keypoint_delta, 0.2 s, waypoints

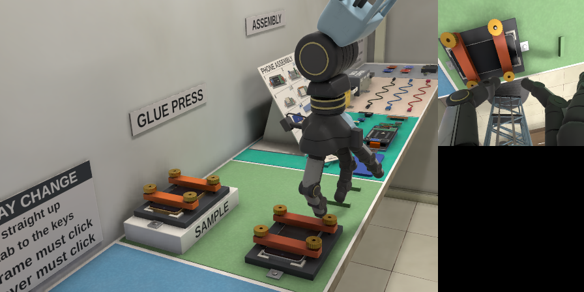R 186 399 786, 5 100 4, 73 -6 68, 40, tips 0 -33 176, 30 125 157, 0 30 179, -30 124 157. Base. Camera 1334, -2 34 94, 100 7 0

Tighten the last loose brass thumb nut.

R511453493486502486515499513t500489499i500500500m500511499r500501499 B500500500
